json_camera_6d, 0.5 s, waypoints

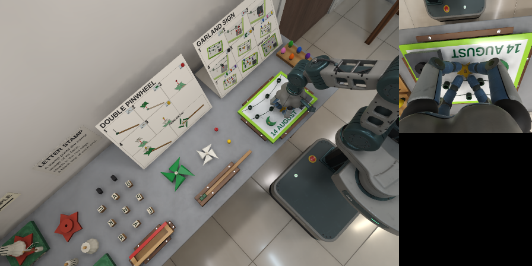R 369 -113 1055, 11 32 94, -99 -8 15, 25, tips 0 -25 156, 21 0 155, 0 19 154, -21 0 155. Base. Camera 1040, -11 -32 -94
{"arm": {"position": [0.369, -0.113, 1.055], "rotation": [-0.121, 0.944, -0.306, -0.986, -0.079, 0.147], "gripper": 0.025, "thumb": [0.000, -0.025, 0.156], "index": [0.021, 0.000, 0.155], "middle": [0.000, 0.019, 0.154], "ring": [-0.021, 0.000, 0.155]}, "base": [0.000, 0.000, 0.000]}

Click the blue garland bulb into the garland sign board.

{"arm": {"position": [0.369, -0.115, 1.047], "rotation": [-0.121, 0.944, -0.306, -0.986, -0.079, 0.147], "gripper": 0.036, "thumb": [0.000, -0.028, 0.156], "index": [0.025, 0.000, 0.155], "middle": [0.000, 0.025, 0.155], "ring": [-0.025, 0.000, 0.155]}, "base": [0.000, 0.000, 0.000]}
